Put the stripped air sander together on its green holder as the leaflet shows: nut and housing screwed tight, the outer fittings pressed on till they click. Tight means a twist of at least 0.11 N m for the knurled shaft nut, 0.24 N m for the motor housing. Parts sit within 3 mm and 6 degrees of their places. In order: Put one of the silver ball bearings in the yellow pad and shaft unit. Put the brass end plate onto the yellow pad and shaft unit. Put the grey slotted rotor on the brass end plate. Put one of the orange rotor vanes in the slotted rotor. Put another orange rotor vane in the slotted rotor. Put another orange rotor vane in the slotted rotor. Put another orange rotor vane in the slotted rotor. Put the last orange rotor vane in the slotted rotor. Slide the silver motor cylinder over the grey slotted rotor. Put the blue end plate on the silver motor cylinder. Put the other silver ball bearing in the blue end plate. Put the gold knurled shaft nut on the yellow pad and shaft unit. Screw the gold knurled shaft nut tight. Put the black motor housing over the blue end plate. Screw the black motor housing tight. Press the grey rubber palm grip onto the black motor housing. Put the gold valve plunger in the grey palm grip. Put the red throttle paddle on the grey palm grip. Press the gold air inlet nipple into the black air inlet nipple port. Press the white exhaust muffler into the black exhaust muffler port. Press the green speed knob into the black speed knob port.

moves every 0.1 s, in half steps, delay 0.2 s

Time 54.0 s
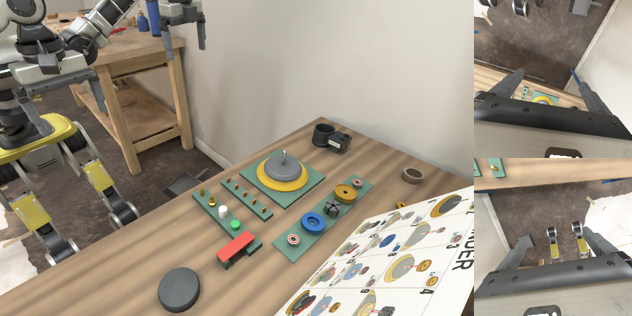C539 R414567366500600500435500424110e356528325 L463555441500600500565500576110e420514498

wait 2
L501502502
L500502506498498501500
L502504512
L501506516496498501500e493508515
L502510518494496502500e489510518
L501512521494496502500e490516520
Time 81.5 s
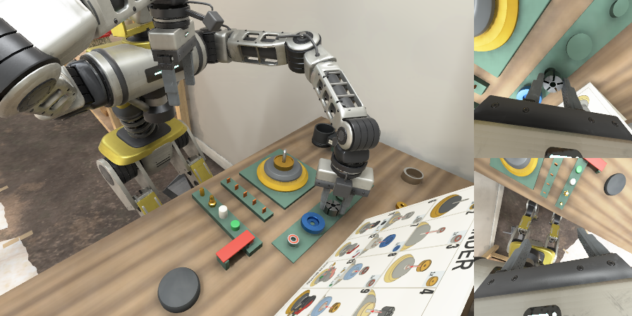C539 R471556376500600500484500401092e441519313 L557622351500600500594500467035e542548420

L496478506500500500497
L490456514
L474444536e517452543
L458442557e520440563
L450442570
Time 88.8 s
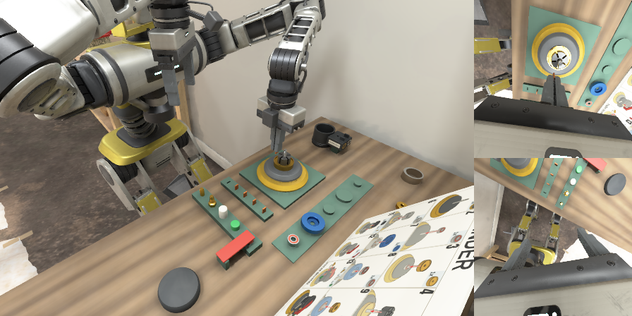C539 R471556376500600500484500401092e440519313 L527598383499600500565500424002e548528450

L500500500
hold
L500502500
L502516499
L503528501
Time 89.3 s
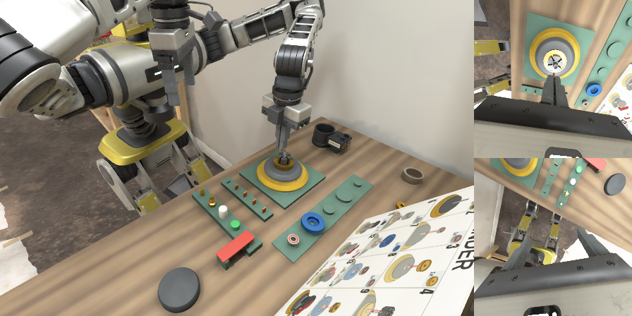C539 R471556376500600500484500401092e441519313 L528597383500600500565500424002e548528451

L503528501
L503520501
L503514501
L500512500
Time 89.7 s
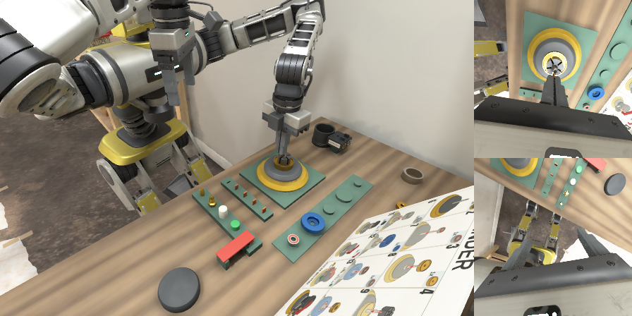C539 R471556376500600500484500401092e441519313 L528602383500600500565500424002e549530450

hold
hold
hold
hold
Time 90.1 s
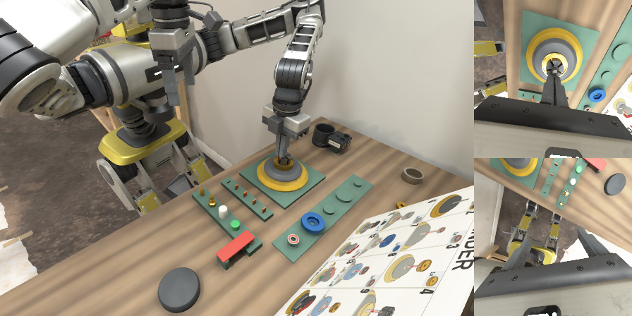C539 R471556376500600500484500401092e441519313 L528604383500600500565500424002e549531450

L501510502
L503518501
L503516501
Le497492499
hold
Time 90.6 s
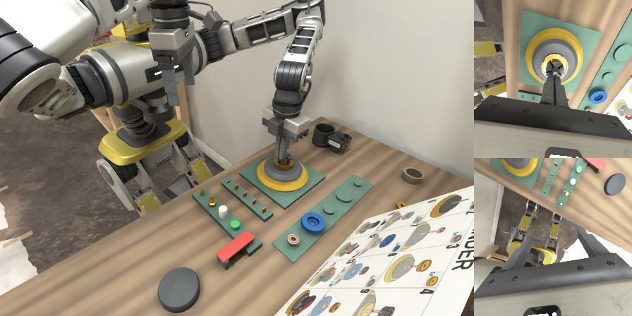C539 R471556376500600500484500401092e441519313 L529606383500600500565500424002e550533450

hold
L500500500500500500511
hold
hold
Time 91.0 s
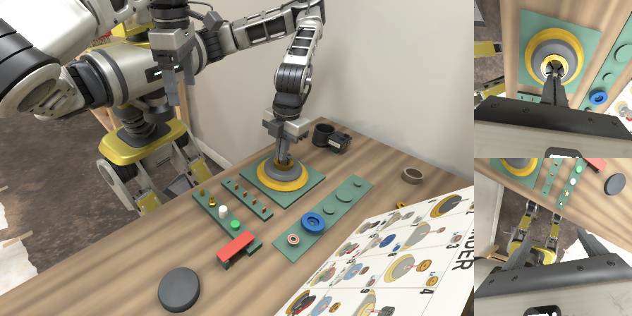C539 R471556376500600500484500401092e440519313 L529607383500600500565500424003e549531449

hold
L500494500
L500472500
L495452498
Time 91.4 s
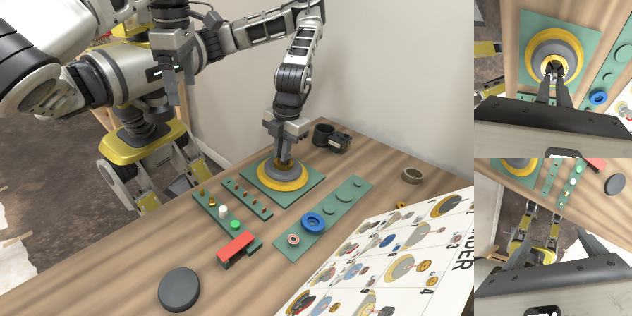C539 R471556376500600500484500401092e440519313 L529606383500600500565500424013e549531449

L466470486
L433502472
L416530466
L413542462e480504418
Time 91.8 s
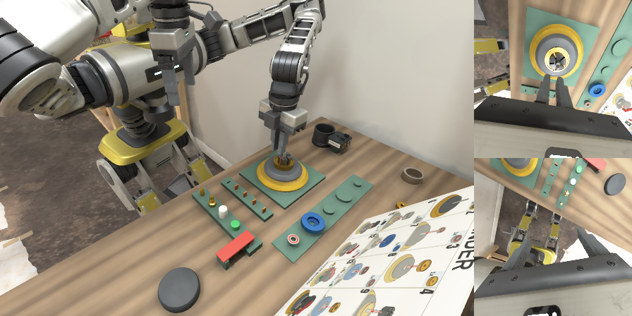C539 R471556376500600500484500401092e441519313 L521601380500600500565500424013e548528445

L414544464
L419542467
L438534473
L457522481
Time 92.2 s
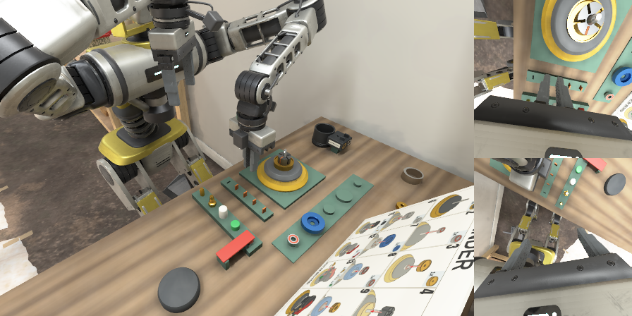C539 R471556376500600500484500401092e441519313 L505609374500600500565500424013e544529432

L477510489
hold
hold
hold
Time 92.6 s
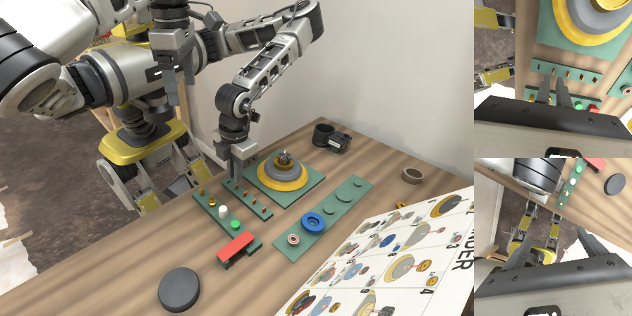C539 R471556376500600500484500401092e441519313 L497613370500600500565500424013e540532422

L500520500
L500536500500498500500
L500540500e498516488
L500532500500498500500e496510489
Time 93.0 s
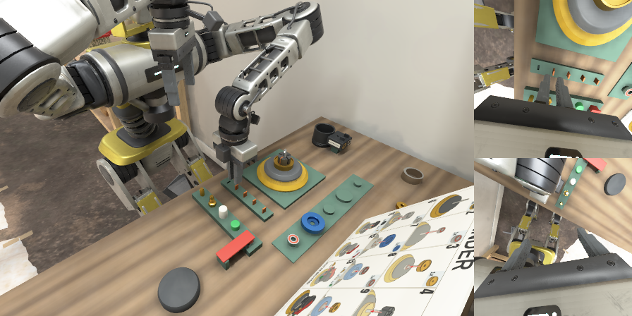C539 R471556376500600500484500401092e441519313 L497616370500600500566500424013e541533422

L500520500
L500508500500500500487
L500502500
hold
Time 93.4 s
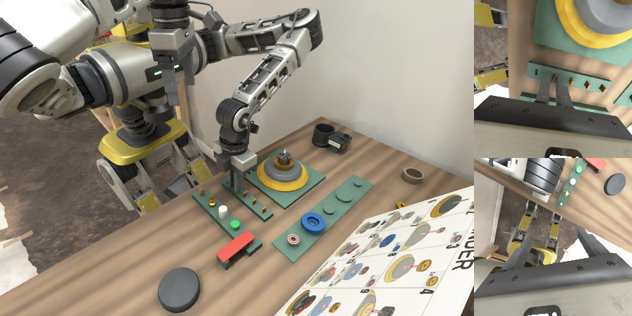C539 R471556376500600500484500401092e441519313 L497621370500600500566500425002e540536419

hold
L500496500
L504476501500498500500
L512452504500490500500
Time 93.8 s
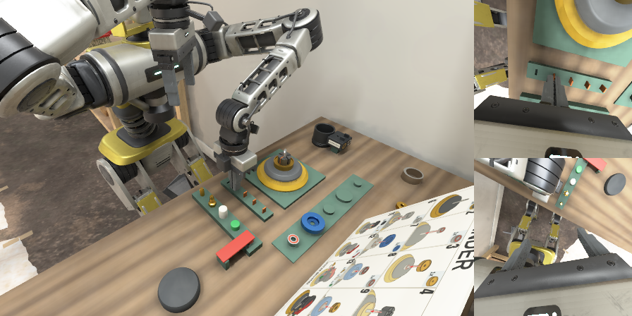C539 R471556376500600500484500401092e441519313 L497621370500600500566500425002e540536419

L536448511500466500500
L560456520500440500500
L574460523500426500500e518470564
L576462524500424500500e514470565
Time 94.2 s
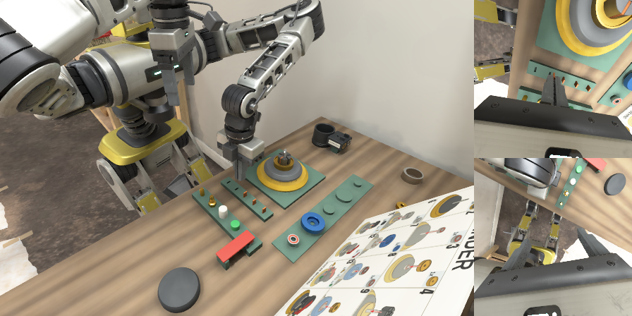C539 R471556376500600500484500401092e441519313 L503613371500600500578500438002e542532424

L576462524500424500500e511474562
L578462524502424499500
L576462523502426499500
L569466521500432500500
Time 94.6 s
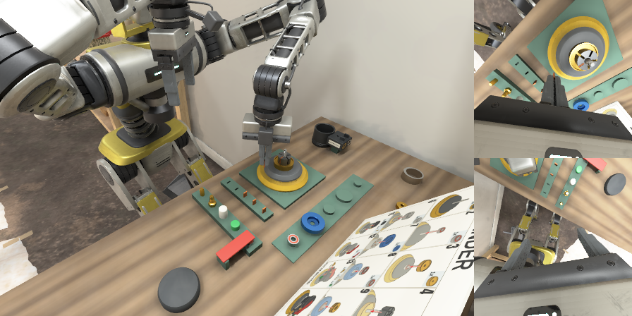C539 R471556376500600500484500401092e440519313 L521603377500600500600500496002e546525441

L555474517500446500500
L538482512500464500500
L519490506500482500500
hold
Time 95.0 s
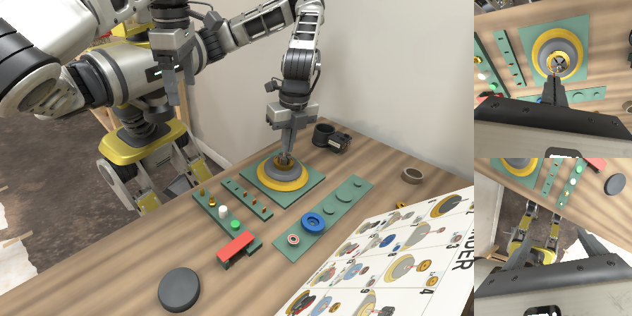C539 R471556376500600500484500401092e440519313 L532598381500600500594500534002e546524449

hold
hold
L501516502502498499500
L501530502500496500500e500502494
L499530503e501504496
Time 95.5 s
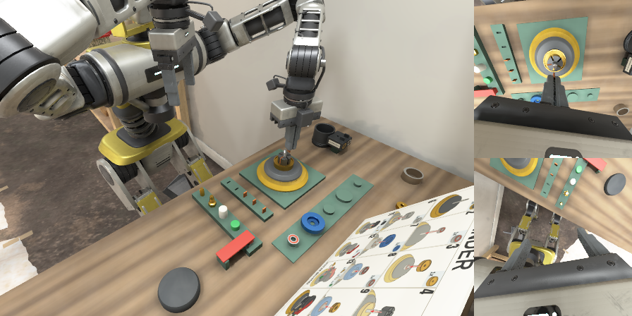C539 R471556376500600500484500401092e441519313 L534597381500600500592500539002e547524450

L498518501
L500514500
L500512500
L500508500
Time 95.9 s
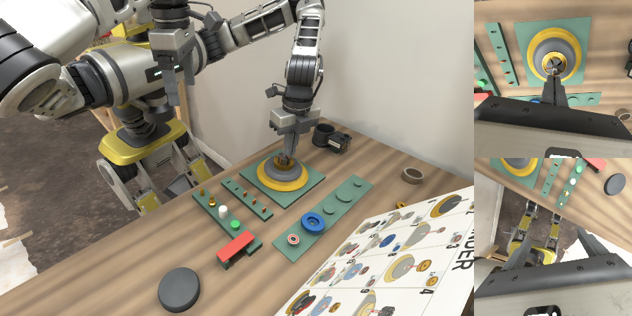C539 R471556376500600500484500401092e440519313 L533603382500600500592500540002e547525449

hold
hold
hold
L501510502
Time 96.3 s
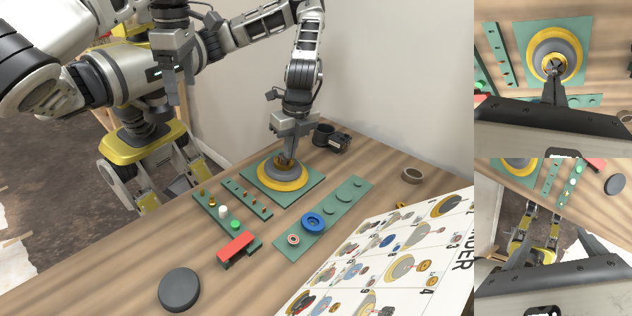C539 R471556376500600500484500401092e441519313 L533604382500600500592500540002e547526449

L499518503
L499514503
hold
L500500500
hold
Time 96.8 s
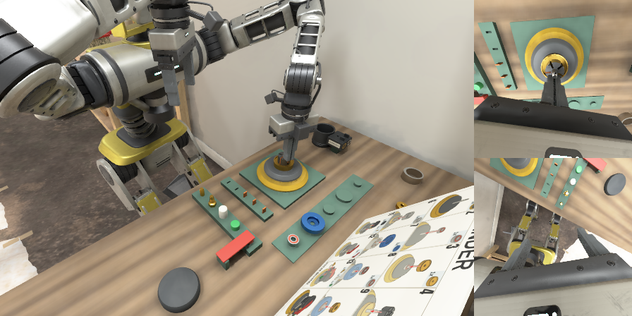C539 R471556376500600500484500401092e441519313 L533606382500600500592500540002e548527449

L500500500500500500511
hold
hold
hold
L500496500
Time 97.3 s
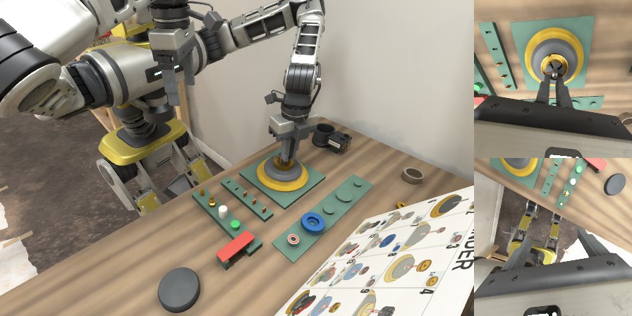C539 R471556376500600500484500401092e441519313 L533606382500600500592500540013e548527449

L500476500
L497458499500502500500
L484464491500520500500
L469482479502540499500
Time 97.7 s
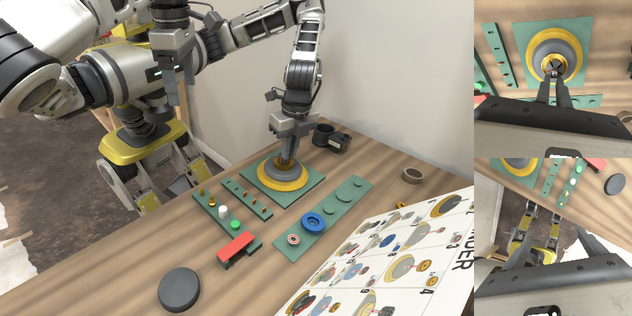C539 R471556376500600500484500401092e441519313 L533602382500600500592500540013e547525450

L457506473502556499500e494500458
L449522469500566500500e494508451
L445530468500570500500e495516449
L447532468500570500500e492520448
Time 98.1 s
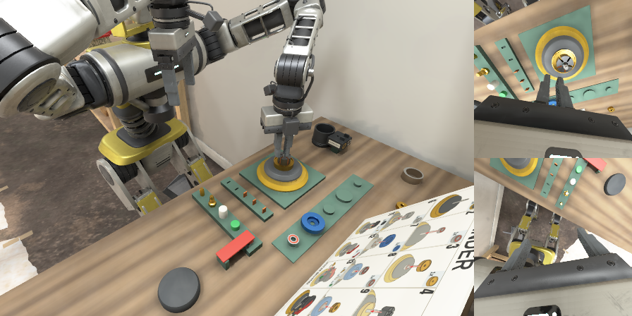C539 R471556376500600500484500401092e441519313 L525602377500600500600500503013e546525442

L447532468500568500500e490522446
L447530468500568500500e488522447
L449528469500564500500e487522450
L454526471498560501500e487520456
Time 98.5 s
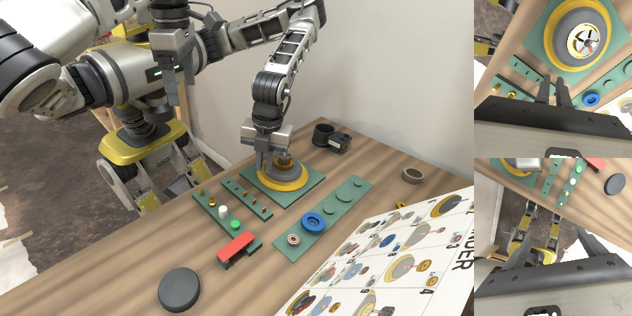C539 R471556376500600500484500401092e441519313 L513608370500600501588500453013e544530430

L463520479499546503500
L476514485500532500500
L489508493500516500500
L497502497
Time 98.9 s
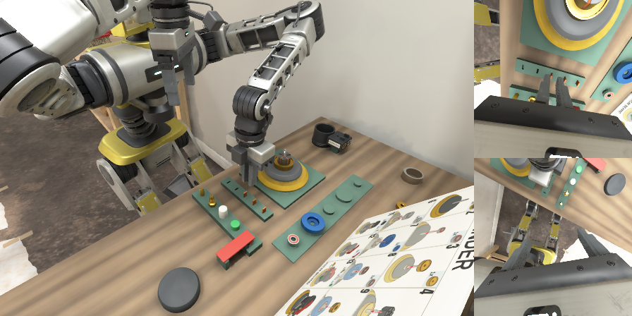C539 R471556376500600500484500401092e441519313 L505613365500600500567500425013e541533422

hold
hold
L500518500
L500536500500498500500
L500540500
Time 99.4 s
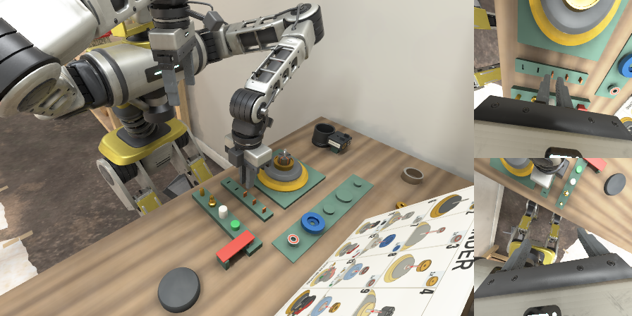C539 R471556376500600500484500401092e441519313 L505613364500600500565500424013e541534422

L500532500
L500520500
L500508500
L500502500
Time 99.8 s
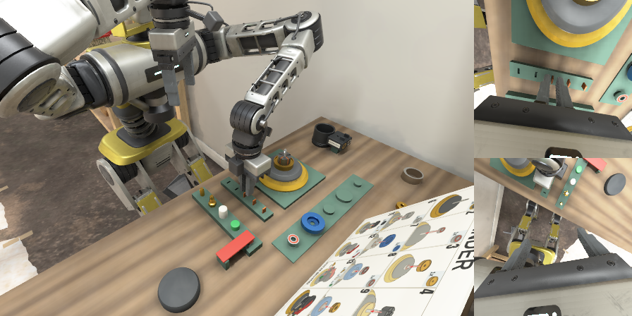C539 R471556376500600500484500401092e441519313 L505620365500600500566500425013e541538420

hold
L500500500500500500487
hold
hold
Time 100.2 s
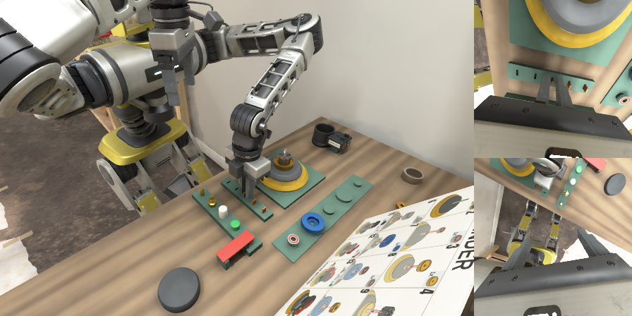C539 R471556376500600500484500401092e441519313 L505622365500600500566500425011e541539420

hold
L500496500
L503476501e498480505
L508452506500502500500
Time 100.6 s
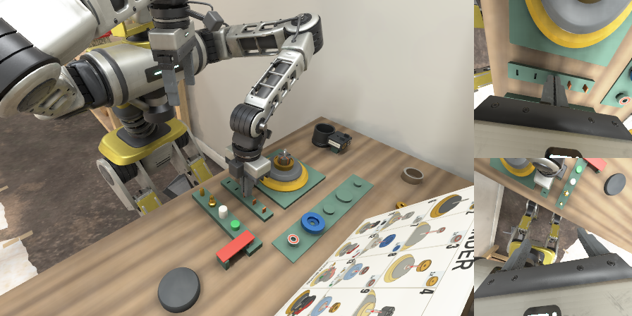C539 R471556376500600500484500401092e441519313 L505621365500600500566500425002e541538420

L528438520500516500500
L550434535500530500500
L561434542500536500500
L564434544502538499500
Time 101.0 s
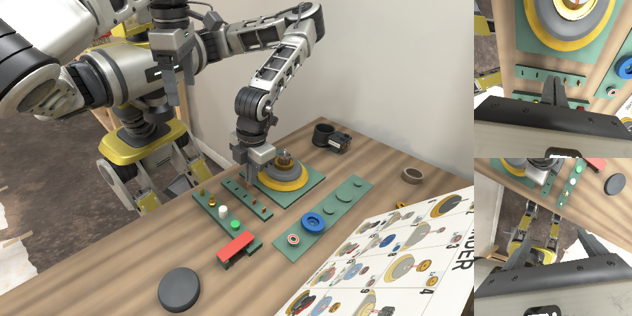C539 R471556376500600500484500401092e440519313 L511609369500600500557500418002e544532429

L566436545502538499500e515480575
L567442547502538499500e512482576
L569466548500538500500e512498572
L569492546500534500500
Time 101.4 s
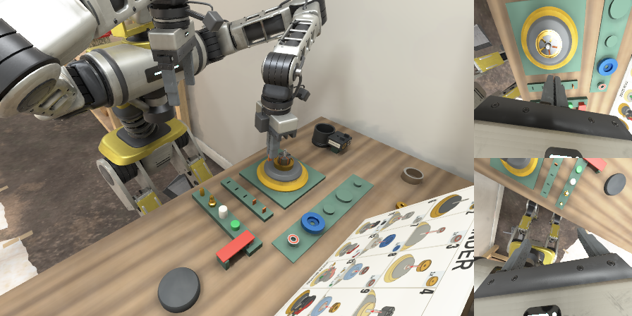C539 R471556376500600500484500401092e440519313 L525596378500600500532500405002e548528446

L553512537502526499500
L534518524502518499500
L517514511500510500500
hold
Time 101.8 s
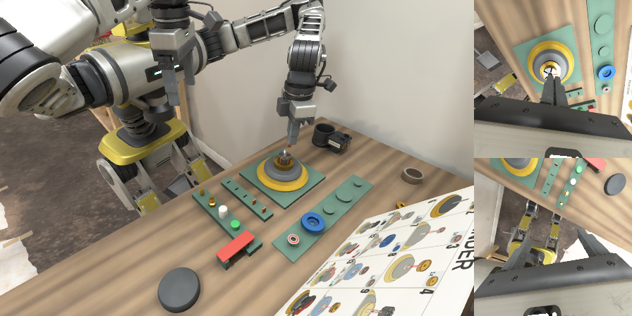C539 R471556376500600500484500401092e441519313 L536596386500600500512500401002e550532456

hold
hold
hold
L497514499500496500500
L496528499500492500500
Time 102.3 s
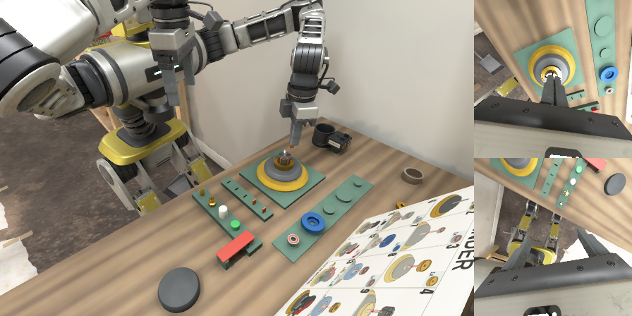C539 R471556376500600500484500401092e441519313 L537597387500600500511500401002e550532457

L496528501
L498518501499496498500
L498514501
L500512500
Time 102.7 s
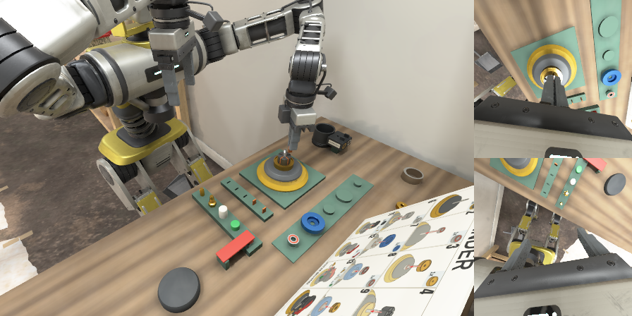C539 R471556376500600500484500401092e441519313 L536602387500600500514500401002e551534456

L500508500
L500504500
hold
hold
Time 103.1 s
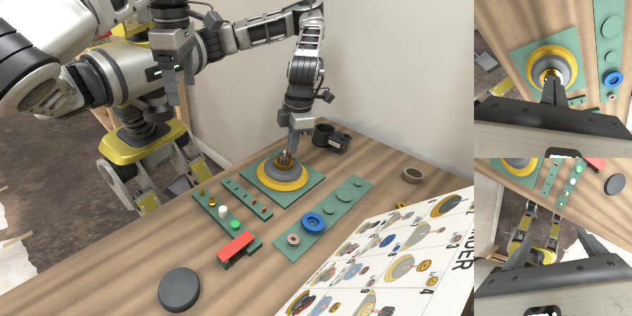C539 R471556376500600500484500401092e441519313 L536604387500600500515500401002e551535456

L500510500
L497518499
L497514499
hold
hold
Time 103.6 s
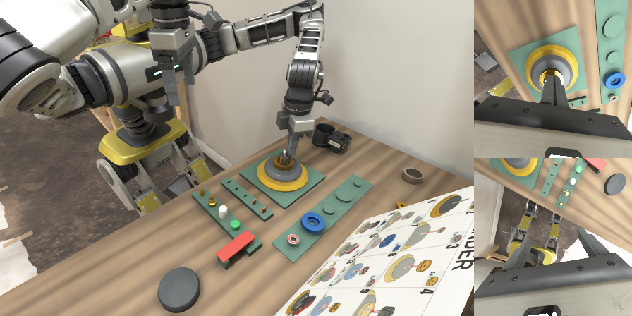C539 R471556376500600500484500401092e441519313 L535606387500600500515500401002e551536455

L500500500501500502511
hold
L500500500500500500500
hold
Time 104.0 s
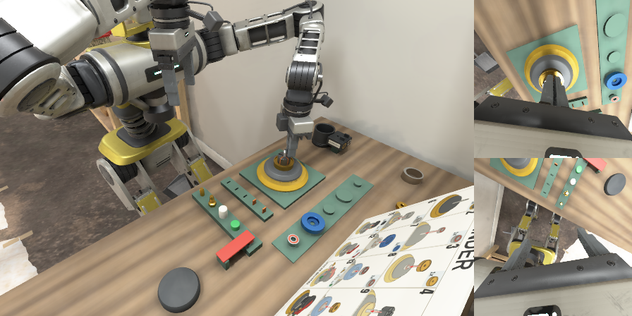C539 R471556376500600500484500401092e441519313 L535606386500600500515500401013e551536455

L500496500
L500476500e495482504
L497454497500498500500
L480448479500490500500
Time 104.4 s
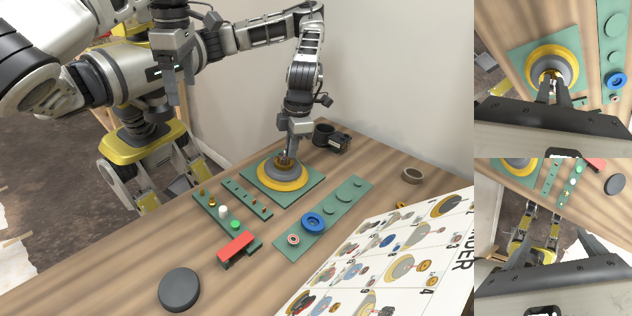C539 R471556376500600500484500401092e440519313 L535606386500600500515500401013e551535455

L462460458500478500500
L447494440500468500500
L443524433500464500500e483494415
L441544434500464500500e480504412
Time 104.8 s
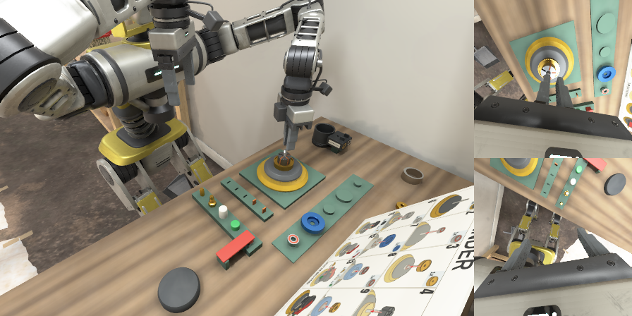C539 R471556376500600500484500401092e441519313 L531597382500600500523500403013e549531451

L444552437500464500500e477510415
L447552440500464500500
L451546445500466500500
L462536458498474501500
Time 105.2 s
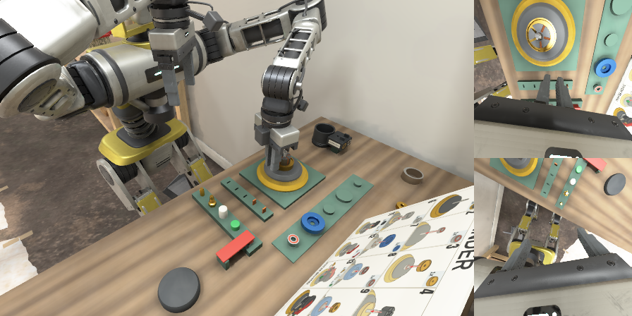C539 R471556376500600500484500401092e441519313 L518606366500600501551500414013e544532428

L473524471498484501500
L487512486498492501500
L496504495
hold
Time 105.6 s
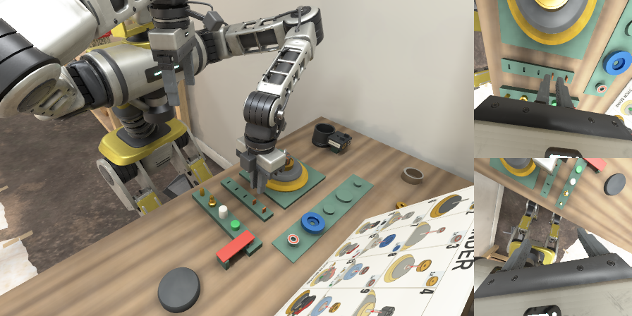C539 R471556376500600500484500401092e441519313 L511613358500600500565500424013e540536420

L501500502500500500500
L500502500
L500518500
L502536499500498500500
L500540500
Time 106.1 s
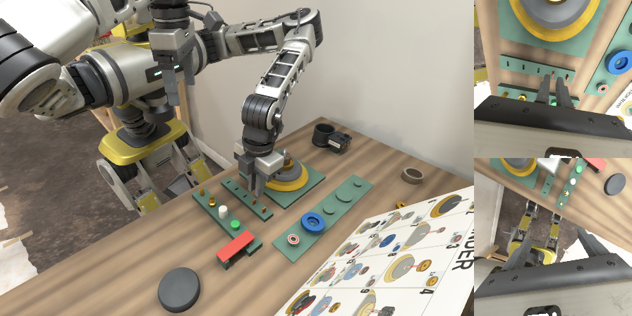C539 R471556376500600500484500401092e441519313 L510613358500600500565500424013e540536420

L500532500
L501518502
L500508500500500500487
L500502500
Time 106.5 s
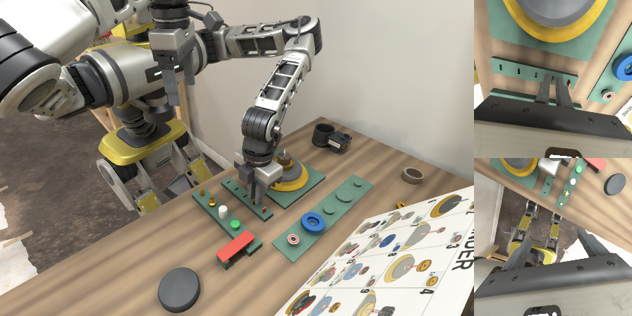C539 R471556376500600500484500401092e440519313 L511621358500600500566500425013e541540418

hold
hold
L500496500
L503474503e500480506
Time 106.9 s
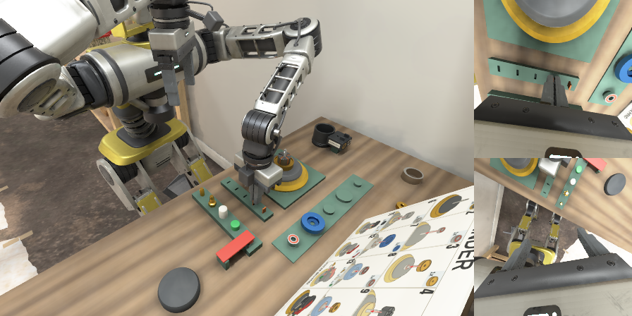C539 R471556376500600500484500401092e440519313 L511622358500600500566500425002e541541418

L505450509500496500500e501464516
L519436530500482500500
L535436551500466500500
L544434565500458500500
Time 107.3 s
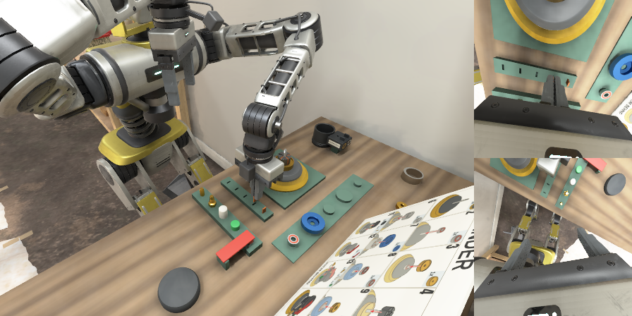C539 R471557376500600500484500401092e440519313 L511615360500600500568500427002e542534423

L544434567502458499500
L544436567502458499500e512462585
L545442569501458502500e507466588
L548466572501458502500
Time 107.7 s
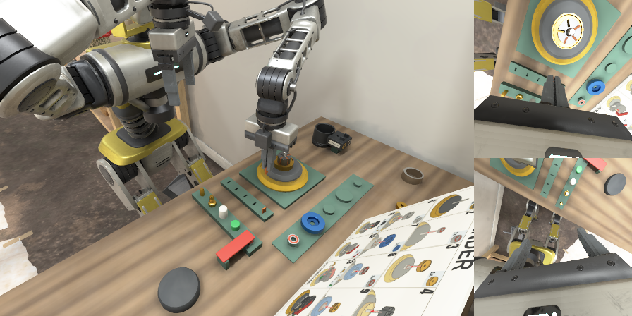C539 R471556376500600500484500401092e440519313 L520600373500600500586499450002e546526441

L548492570502462499500
L536510555502470499500
L523518536502480499500
L512514517500490500500
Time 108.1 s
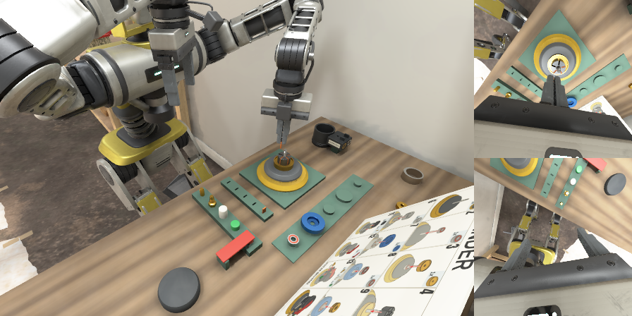C539 R471556376500600500484500401092e440519313 L529595386500600500597500474002e547525455

L504506505500496500500
hold
hold
L499516498500498500500
